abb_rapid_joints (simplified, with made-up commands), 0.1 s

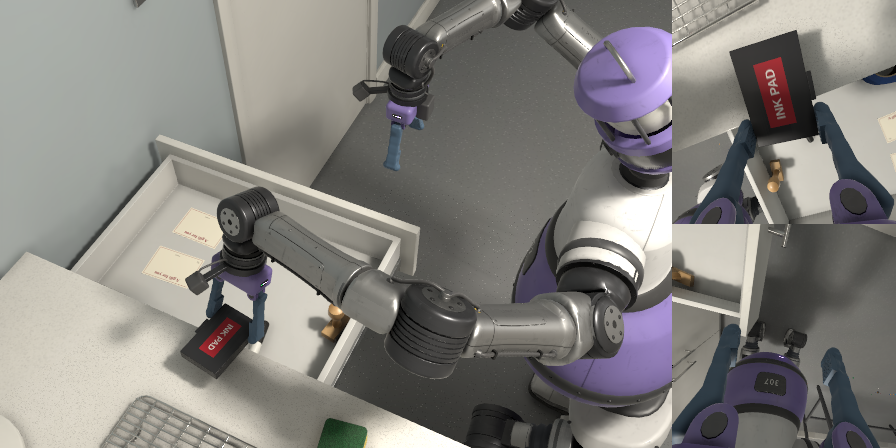R joints 121 5 -92 77 -60 98 -107, 444 25 238, 0 0 -100, 0 -100 0, 100. L joints -42 139 37 77 -73 88 -80, 552 462 191, 5 34 -94, 99 -14 0, 71. Torso joints 56. Camera 115 929 1212, 29 -55 -79, -90 -44 -2
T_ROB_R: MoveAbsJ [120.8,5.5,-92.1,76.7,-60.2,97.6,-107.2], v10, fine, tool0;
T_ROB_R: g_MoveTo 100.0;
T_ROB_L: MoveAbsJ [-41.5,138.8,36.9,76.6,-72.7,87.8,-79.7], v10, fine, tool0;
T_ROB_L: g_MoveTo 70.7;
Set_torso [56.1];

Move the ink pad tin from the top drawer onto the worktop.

T_ROB_R: MoveAbsJ [120.9,5.5,-92.1,76.8,-60.2,97.6,-107.2], v10, fine, tool0;
T_ROB_L: MoveAbsJ [-42.5,138.1,36.0,77.7,-73.3,86.1,-78.5], v150, fine, tool0;
T_ROB_L: g_MoveTo 60.9;
